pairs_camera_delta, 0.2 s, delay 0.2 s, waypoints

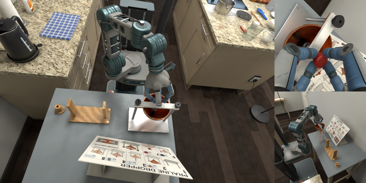R 104 41 672, 17 79 59, -13 61 -78, 23, tips 0 -20 156, 21 0 157, 0 22 156, -21 0 156. Base. Camera 846, 14 -51 -85

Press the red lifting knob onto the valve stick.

position x=-2 y=+5 z=+9 grip=-15 thumb thumb_x=+0 thumb_y=+17 thumb_z=-9 index index_x=-31 index_y=+0 index_z=-20 middle middle_x=+2 middle_y=-30 middle_z=-19 ring ring_x=+27 ring_y=+0 ring_z=-16 | base forward=+0 left=+0 turn_left=-0.1
